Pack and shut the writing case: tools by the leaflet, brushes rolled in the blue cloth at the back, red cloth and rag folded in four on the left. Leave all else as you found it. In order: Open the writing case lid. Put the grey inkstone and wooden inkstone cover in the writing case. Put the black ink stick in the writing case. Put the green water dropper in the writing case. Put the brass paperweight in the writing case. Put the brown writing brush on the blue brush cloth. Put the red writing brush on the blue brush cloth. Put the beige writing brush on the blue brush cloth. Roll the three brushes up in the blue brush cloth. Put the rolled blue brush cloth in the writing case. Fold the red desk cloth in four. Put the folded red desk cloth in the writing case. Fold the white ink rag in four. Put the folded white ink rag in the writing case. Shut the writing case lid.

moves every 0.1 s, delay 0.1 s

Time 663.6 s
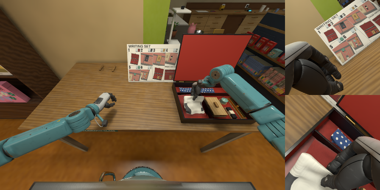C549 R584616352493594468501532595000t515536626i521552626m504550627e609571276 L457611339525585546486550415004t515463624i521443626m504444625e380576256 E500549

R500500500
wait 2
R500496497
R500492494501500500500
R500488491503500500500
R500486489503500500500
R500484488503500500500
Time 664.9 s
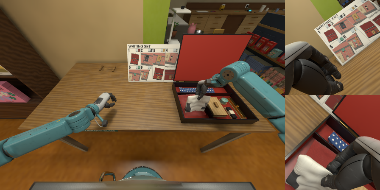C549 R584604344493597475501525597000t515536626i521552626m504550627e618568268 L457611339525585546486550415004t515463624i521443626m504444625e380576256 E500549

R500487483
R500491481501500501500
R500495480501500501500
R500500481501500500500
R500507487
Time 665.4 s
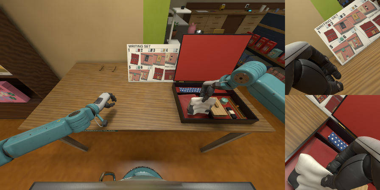C549 R584599334493597479501521598000t515536626i521552626m504550627e624564260 L457611339525585546486550415004t515463624i521443626m504444625e380576256 E500549

R500513494499500500500
R500513500
R500510503498500500500
R500505503
hold
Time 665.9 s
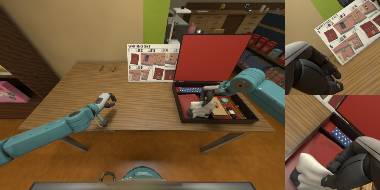C549 R584604331493597478501522597000t515536626i521552626m504550627e625565257 L457611339525585546486550415004t515463624i521443626m504444625e380576256 E500549

hold
R500500500
hold
hold
R500500503
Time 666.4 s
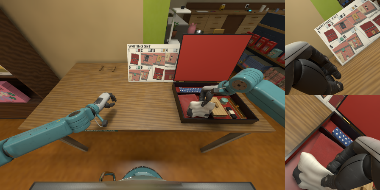C549 R584604332493597478502523597000t515536626i521552626m504550627e624565257 L457611339525585546486550415004t515463624i521443626m504444625e380576256 E500549

R500500506
R500501509499500500500
R500501510498500500500
R500501512498500500500
R500501512498500500500
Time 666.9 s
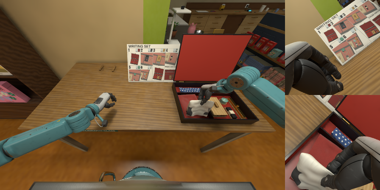C549 R584604335493597476502524597000t515536626i521552626m504550627e622566261 L457611339525585546486550415004t515463624i521443626m504444625e380576256 E500549

R500501512498500500500
R500502511
R500502511498499500500
R500502511
R499502509499500500500
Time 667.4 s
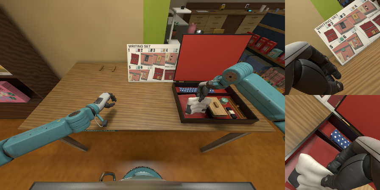C549 R584605341493596473501528596000t515536626i521552626m504550627e618568267 L457611339525585546486550415004t515463624i521443626m504444625e380576256 E500549

R500501506
hold
R500500501
hold
R500500500499500500500
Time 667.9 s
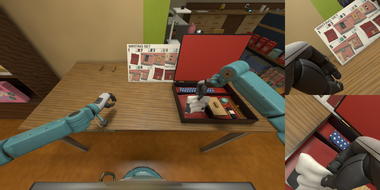C549 R584606344492596472501529596000t515536626i521552626m504550627e616568269 L457611339525585546486550415004t515463624i521443626m504444625e380576256 E500549

hold
hold
hold
hold
hold
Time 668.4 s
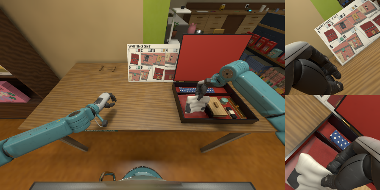C549 R584606344492595471501529596000t515536626i521552626m504550627e616568270 L457611339525585546486550415004t515463624i521443626m504444625e380576256 E500549

R500502503
R500504507
R500506510499500500500
R500507511
R500508511
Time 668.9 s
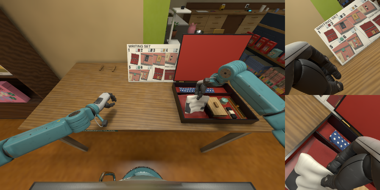C549 R584607346492595470501530595000t515536626i521552626m504550627e614569272 L457611339525585546486550415004t515463624i521443626m504444625e380576256 E500549

R500509512499500500500
R500510511
R500511511
R500512511500500499500
R500512510499500500500
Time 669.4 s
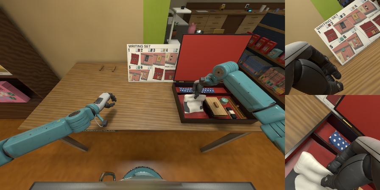C549 R584612352492595469501532595000t515536626i521552626m504550627e610570276 L457611339525585546486550415004t515463624i521443626m504444625e380576256 E500549

R500513509
R500514508500500500500
R500514507
R500513507
R500512506
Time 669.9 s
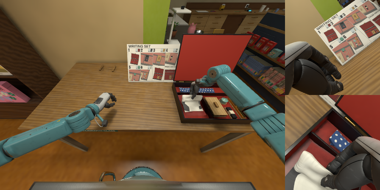C549 R584619357492594468501533595000t515536626i521552626m504550627e606572280 L457611339525585546486550415004t515463624i521443626m504444625e380576256 E500549

R500511506
R500510504
R500507503
R500504502
R500501501
